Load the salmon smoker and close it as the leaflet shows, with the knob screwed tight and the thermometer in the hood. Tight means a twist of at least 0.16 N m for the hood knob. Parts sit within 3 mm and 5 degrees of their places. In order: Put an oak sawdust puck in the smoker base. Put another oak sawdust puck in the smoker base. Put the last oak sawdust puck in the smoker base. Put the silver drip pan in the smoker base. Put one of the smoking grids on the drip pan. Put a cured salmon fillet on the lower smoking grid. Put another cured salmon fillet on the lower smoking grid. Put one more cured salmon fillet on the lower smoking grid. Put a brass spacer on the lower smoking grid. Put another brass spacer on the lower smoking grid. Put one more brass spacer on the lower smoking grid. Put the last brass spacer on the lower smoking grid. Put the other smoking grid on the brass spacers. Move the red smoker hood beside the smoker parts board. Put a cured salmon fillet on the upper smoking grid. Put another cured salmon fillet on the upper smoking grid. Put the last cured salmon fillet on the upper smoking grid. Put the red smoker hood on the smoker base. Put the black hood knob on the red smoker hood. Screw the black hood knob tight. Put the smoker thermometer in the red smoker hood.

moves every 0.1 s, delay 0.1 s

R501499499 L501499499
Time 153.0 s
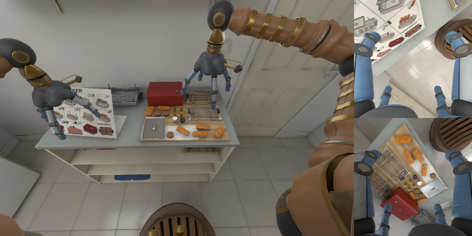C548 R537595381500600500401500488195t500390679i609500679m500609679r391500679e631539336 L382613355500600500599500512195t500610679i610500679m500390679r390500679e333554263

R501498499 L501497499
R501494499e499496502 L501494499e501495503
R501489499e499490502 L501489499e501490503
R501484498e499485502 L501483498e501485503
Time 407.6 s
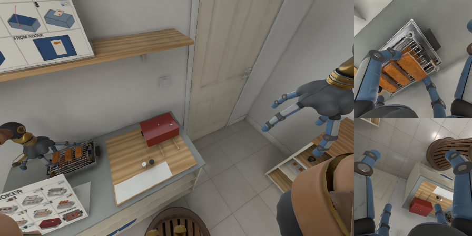C548 R612595329500600500401500488195t500390679i609500679m500609679r391500679e673553249 L310696343500600499416500446195t500641658i551500681m500360661r449500681e331576254

hold
L502499499
hold
hold
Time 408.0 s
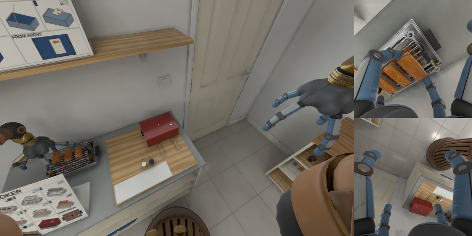C548 R612594329500600500401500488195t500390679i609500679m500609679r391500679e673552249 L310695343500600500416500446195t500641658i551500681m500360661r449500681e331575254

hold
L502499500
hold
L501499499500501500500
hold
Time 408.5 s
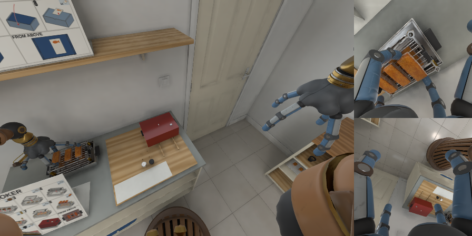C548 R612594329500600500401500488195t500390679i609500679m500609679r391500679e673552249 L310695343500600500416500446195t500641658i551500681m500360661r449500681e331575254

hold
L501503498501499500500
L501508498
L500508498
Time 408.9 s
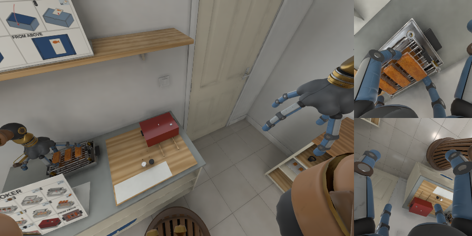C548 R612594329500600500401500488195t500390679i609500679m500609679r391500679e673552249 L310697343500600500416500446195t500641658i551500681m500360661r449500681e331576254

L500505499
hold
hold
hold
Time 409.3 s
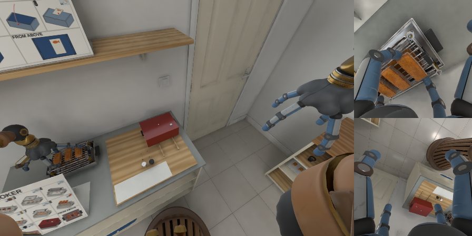C548 R612594329500600500401500488195t500390679i609500679m500609679r391500679e673552249 L310699343500600500416500446195t500641658i551500681m500360661r449500681e331578254

Li506500500r494500500
hold
hold
Li505500499r496500499
Lr496500499
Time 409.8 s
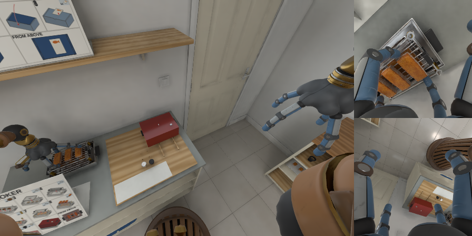C548 R612594329500600500401500488195t500390679i609500679m500609679r391500679e673552249 L310699343500600500416500446195t500641658i556500681m500360661r444500681e331578254

Li504500499
Li502500499r497500499
Li501500499r499500499
Li500500499
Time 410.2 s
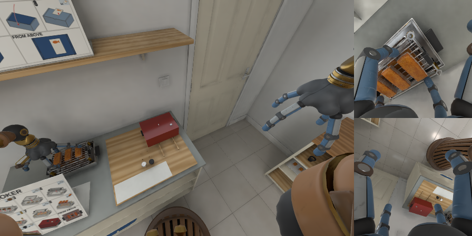C548 R612594329500600500401500488195t500390679i609500679m500609679r391500679e673552249 L310699343500600500416500446195t500641658i560500680m500360661r440500680e331578254

Lr500500499
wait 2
L503488500500499500500e500490501
L509478503500498500500e499484502
L524481509500494500500e500485506
L541491515500489500500e501493514
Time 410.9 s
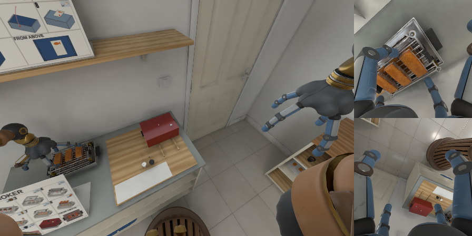C548 R612595329500600500401500488195t500390679i609500679m500609679r391500679e673553248 L312695344500600500417500445195t500641658i560500679m500360661r440500679e331575254

L548494520500487500500e503493519
L550496520500487499500e504495523
L550495521500488500500
L551498519500487499500
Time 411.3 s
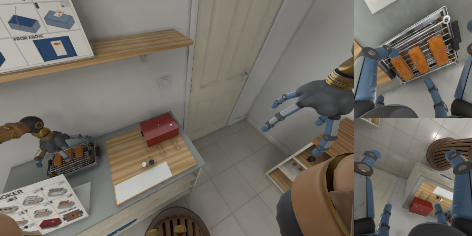C548 R612596329500600500401500488195t500390679i609500679m500609679r391500679e673553249 L331693352500600500429500430195t500641658i560500679m500360660r440500679e332572260

L549495520500487499500e506500526
L549495519500487499500e508498529
L550495520500488500500e509500528
L549495521500488500500e511502531
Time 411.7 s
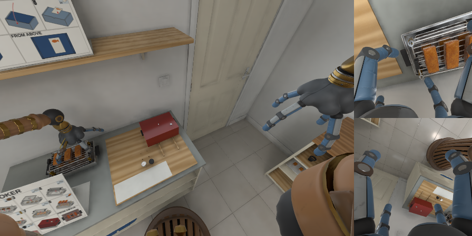C548 R612594329500600500401500488195t500390679i609500679m500609679r391500679e673552248 L353690361500600500445500417195t500641658i560500679m500360661r440500679e335569271

L549498520500487499500e512503531
L549496520500487499500e514502533
L550495519500488500500
L549495519500488500500
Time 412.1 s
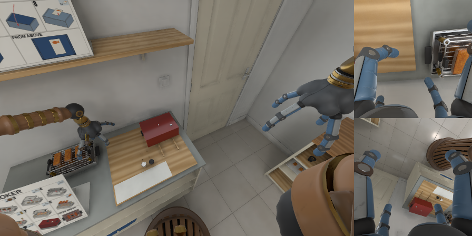C548 R612594329500600500401500488195t500390679i609500679m500609679r391500679e672552248 L375688371500600500463500407195t500641658i560500679m500360661r440500679e340569285

L549496520501487499500e519507533
L549497520501487499500e521504534
L549497520500487500500
L549496519500488500500
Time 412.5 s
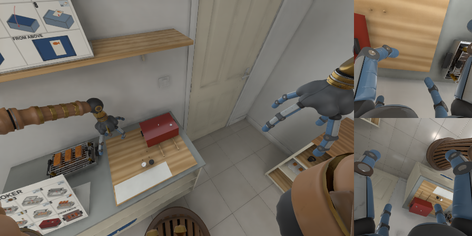C548 R612595329500600500401500488195t500390679i609500679m500609679r391500679e672553248 L397688380500600500482500402195t500641658i560500679m500360660r440500679e348572300

L548495520501488500500e526507532
L548496519501487500500e529506533
L549497519500487499500e531506532
L549496519500488499500e533505532
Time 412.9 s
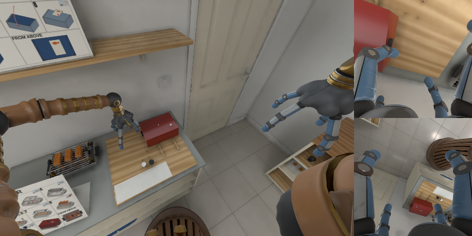C548 R612595328500600500401500488195t500390679i609500679m500609679r391500679e672553248 L422686390499600500505500400195t500641658i560500679m500360661r440500679e363575317

L548495520501488500500e535504531
L548496519501487500500e536506529
L548496519501487500500e538507527
L548496519501488500500e540507526
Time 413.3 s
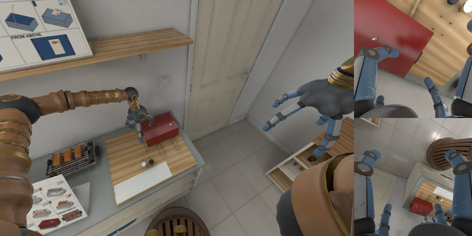C548 R612594328500600500401500488195t500390679i609500679m500609679r391500679e672552248 L441684398500600499523500403195t500641658i560500679m500360661r440500679e374576327

L546496519501488499500e542506525
L543498517501489499500e540507521
L530502512501492500500
L516508505501495500500
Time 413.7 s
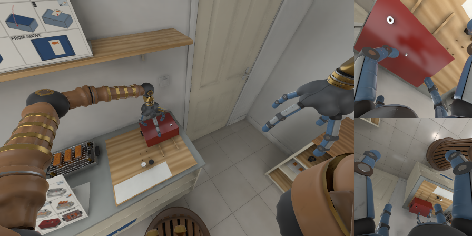C548 R612596328500600500401500488195t500390679i609500679m500609679r391500679e672553247 L464684408500600499543499410195t500641658i560500679m500360660r440500679e395580339

L506507501
hold
L498499499
hold
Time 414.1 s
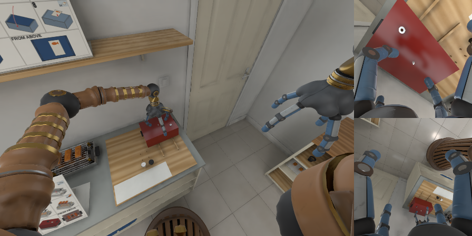C548 R611595328500600500401500488195t500390679i609500679m500609679r391500679e672553247 L467686409500600500545500411195t500641658i560500679m500360661r440500679e396581339

hold
hold
hold
L498499498
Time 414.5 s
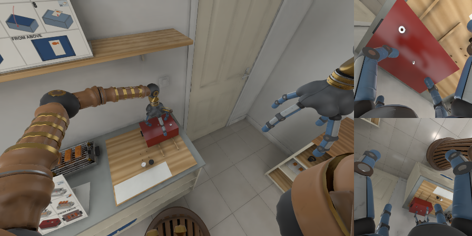C548 R612595328500600500401500488195t500390679i609500679m500609679r391500679e672553247 L467686409500600500545500411195t500641658i560500679m500360661r440500679e396581340

hold
hold
L499499499
hold
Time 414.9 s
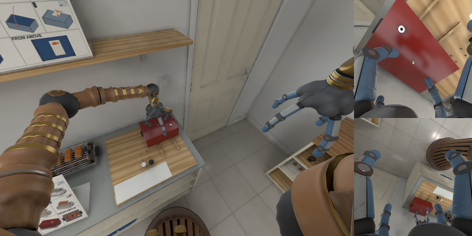C548 R612595328500600500401500488195t500390679i609500679m500609679r391500679e672553247 L467686409500600500545500411195t500641658i560500679m500360661r440500679e396581339

Lt500499501i504500501m500502501r495500501
Lt500492507i520500502m500509506r480500502
Lt500481515i552500497m500519513r448500498
Lt500473518i572500484m500526516r429500485
Lt500477514i564500477m500523513r436500477
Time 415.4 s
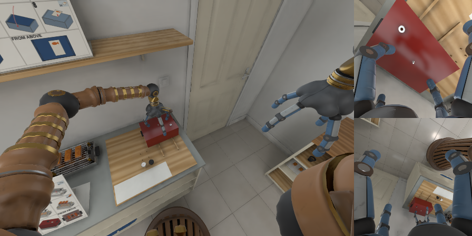C548 R612595328500600500401500488195t500390679i609500679m500609679r391500679e672553247 L467686409500600500545500411195t500633665i580500682m500367666r420500682e396581339

Lt500486507i533500484
Li513500491r483500487
Li507500494
hold
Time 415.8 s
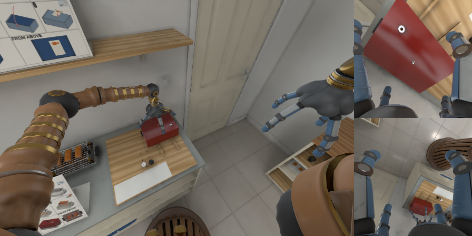C548 R612595328500600500401500488195t500390679i609500679m500609679r391500679e672553247 L467686409500600500545500411195t500610679i640500662m500390678r357500660e396581339

L499505498
L499515498
L499523498
L499526499e510516502
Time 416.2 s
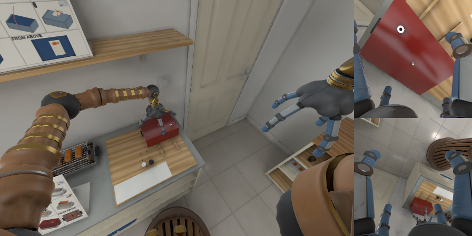C548 R612595328500600500401500488195t500390679i609500679m500609679r391500679e672553248 L467690409500600500545500411195t500610679i645500658m500390679r354500657e397584339

L499524499e508512501
L499518499
L500511498
hold
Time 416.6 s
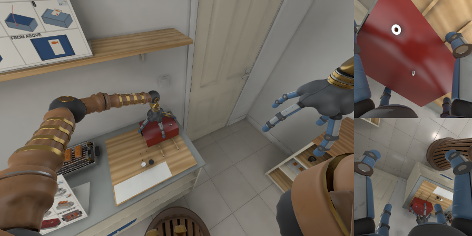C548 R612595328500600500401500488195t500390679i609500679m500609679r391500679e672552247 L467700409500600500545500411195t500610679i646500657m500390679r354500657e399589339

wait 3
Lt500495500m500505500
hold
Lm500505500
Lt500497500m500505500
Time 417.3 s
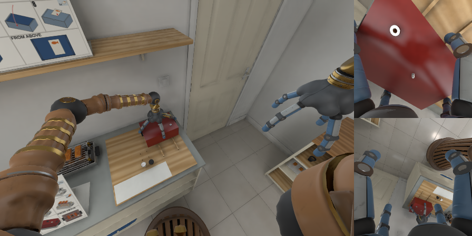C548 R612595328500600500401500488195t500390679i609500679m500609679r391500679e672553247 L467701409500600500545500411190t500605679i646500657m500395679r354500657e399589339

Lt500497500m500505500
Lt500497500m500504500
Lt500497500m500504500
Lt500497500m500504500
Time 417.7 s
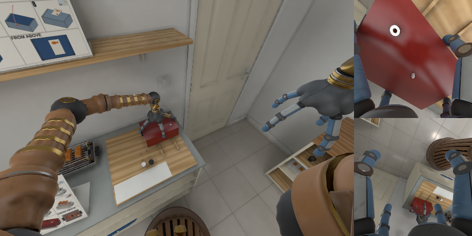C548 R612595328500600500401500488195t500390679i609500679m500609679r391500679e672553248 L467701409500600500545500411181t500601679i646500657m500400679r354500657e399589339

Lt500497500m500500499
Lt500501500m500501500
Lt500490502i498500502m500519503r502500502
Lt500477503i495500504m500538503r504500504
Lt500467502i492500506m500551500r507500506
Lt500467502i492500506r508500506
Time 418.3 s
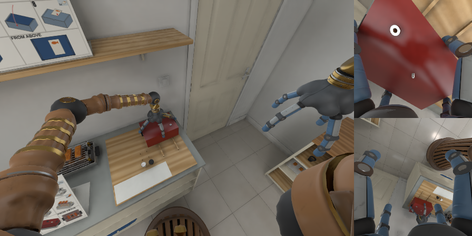C548 R612595328500600500401500488195t500390679i609500679m500609679r391500679e672553247 L467701409500600500545500411175t500598679i644500659m500403679r356500659e399589339

Lt500466501i492500506m500551498r508500506
Lr508500506
L499493498i492500506
L499481499
L492471497
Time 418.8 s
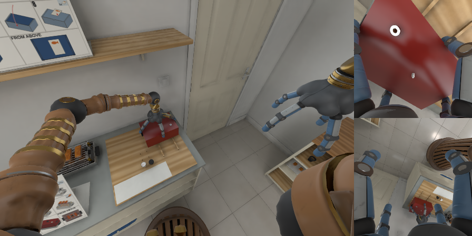C548 R612595328500600500401500488195t500390679i609500679m500609679r391500679e672553247 L467699408500600500545500411174t500597679i641500661m500404679r359500661e398588339

L479465490e478479494
L464470484e468480488
L454480481e461486481
L450488479e461490478
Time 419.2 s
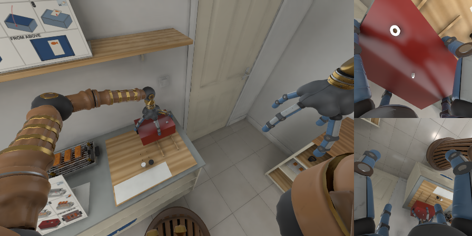C549 R611595328500600500401500488195t500390679i609500679m500609679r391500679e672553247 L458688405500600501545501411174t500597679i641500661m500404679r359500661e388581335

L450490479e463491476
L450489479e466489476
L451490478e467491474
L451488479e468491472
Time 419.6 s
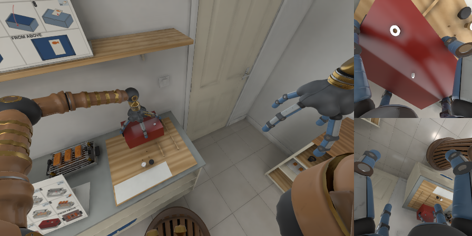C548 R612595328500600500401500487195t500390679i609500679m500609679r391500679e672553247 L437685396500600501545501411174t500597679i641500661m500404679r359500661e371576324

L451488479e470491471
L450489479e472492470
L450490479e475490471
L450489479e477489471
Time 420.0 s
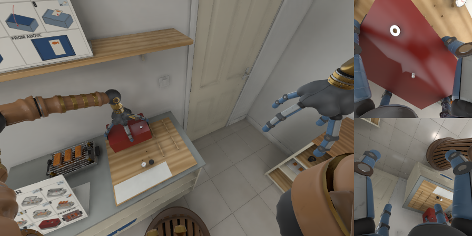C548 R612595328500600500401500488195t500390679i609500679m500609679r391500679e672553247 L415681387500600501545501411174t500597679i641500661m500404679r359500661e355572310

L451489479e478492469
L452489478e479491468
L451489479e482490469
L451489478e484493470
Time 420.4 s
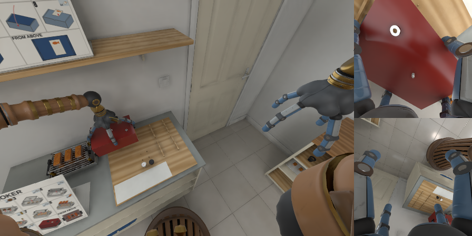C548 R612595328500600500401500488195t500390679i609500679m500609679r391500679e673553247 L394677379500600501545500411174t500597679i641500661m500404679r359500661e345567294

L452488479e485491468
L452489479e487492469
L452489479e489492471
L451488479e490493471
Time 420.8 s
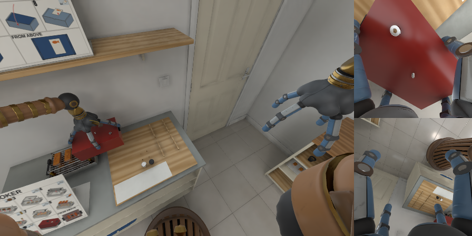C548 R612594328500600500401500488195t500390679i609500679m500609679r391500679e673553248 L372673370500600500545500411174t500597679i641500661m500404679r359500661e337563278

L452489478e491496471
L452489479e493495474
L452488479e495493477
L452490479e495497477
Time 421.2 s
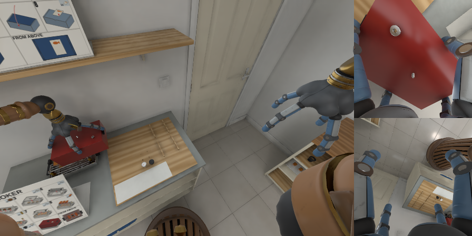C548 R612595329500600500401500488195t500390679i609500679m500609679r391500679e673553248 L350670361500600500545500411174t500597679i641500661m500404679r359500661e333561264

L452492479e496499480
L457504482e497505485
L468523485e498519494
L480537490e499523501
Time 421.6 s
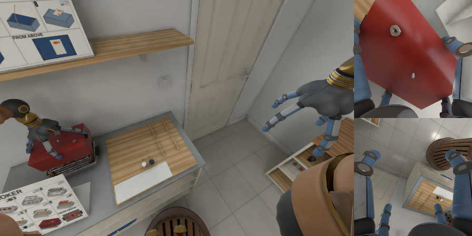C548 R612595329500600500401500488195t500390679i609500679m500609679r391500679e673553248 L329669352501600500545500411174t500597679i641500661m500404679r358500661e331561254

L493545495e501528508
L500539500e502526510
L503528500e502520508
L502514499e501509505
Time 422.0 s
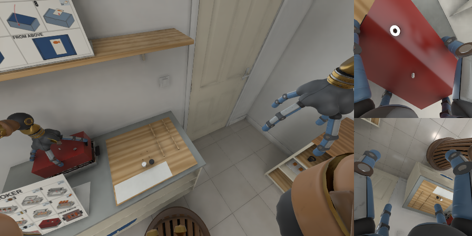C548 R612595329500600500401500488195t500390679i609500679m500609679r391500679e673553248 L323688350501600500545499411174t500597679i641500661m500404679r358500661e332573256

L502503498
hold
L502495499
hold
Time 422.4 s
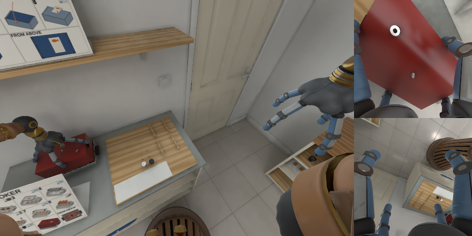C548 R612593329500600500401500488195t500390679i609500679m500609679r391500679e673552248 L323691350500600500545500411174t500597679i641500661m500404679r358500661e332574256

L502497499499500500500
L503497499497500500500
L503498499497500501500
L502500500498500501500
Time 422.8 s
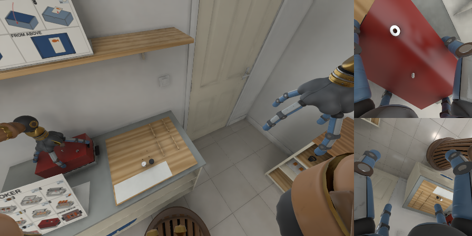C548 R612593329500600500401500488195t500390679i609500679m500609679r391500679e673552248 L324691350500600498545498411174t500597679i641500661m500404679r358500661e332574258

L501500500
L502498502
L503497503
L503497503
